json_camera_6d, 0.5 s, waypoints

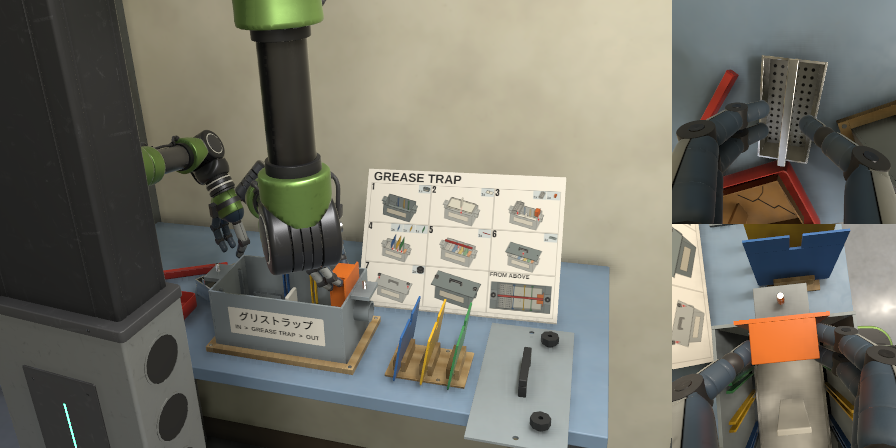R 4 95 1390, 50 85 18, -35 39 -85, 49, tips 0 -33 144, 12 33 146, -12 34 146. L -235 55 1650, 5 84 54, 66 38 -65, 27, tips 0 23 146, 12 -22 146, -12 -21 146. Base. Camera 831, -6 -91 -42
{"right": {"position": [0.004, 0.095, 1.390], "rotation": [0.790, -0.368, -0.490, -0.349, 0.387, -0.853], "gripper": 0.049, "thumb": [0.000, -0.033, 0.144], "index": [0.012, 0.033, 0.146], "middle": [-0.012, 0.034, 0.146]}, "left": {"position": [-0.235, 0.055, 1.650], "rotation": [0.748, -0.391, 0.536, 0.662, 0.380, -0.647], "gripper": 0.027, "thumb": [0.000, 0.023, 0.146], "index": [0.012, -0.022, 0.146], "middle": [-0.012, -0.021, 0.146]}, "base": [0.000, 0.000, 0.000]}

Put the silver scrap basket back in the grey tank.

{"right": {"position": [0.006, 0.125, 1.403], "rotation": [0.791, -0.367, -0.490, -0.348, 0.388, -0.853], "gripper": 0.034, "thumb": [0.000, 0.001, 0.132], "index": [0.012, 0.003, 0.136], "middle": [-0.012, 0.003, 0.136]}, "left": {"position": [-0.235, 0.055, 1.650], "rotation": [0.748, -0.391, 0.536, 0.662, 0.380, -0.647], "gripper": 0.027, "thumb": [0.000, 0.023, 0.146], "index": [0.012, -0.021, 0.146], "middle": [-0.012, -0.021, 0.146]}, "base": [0.000, 0.000, 0.000]}
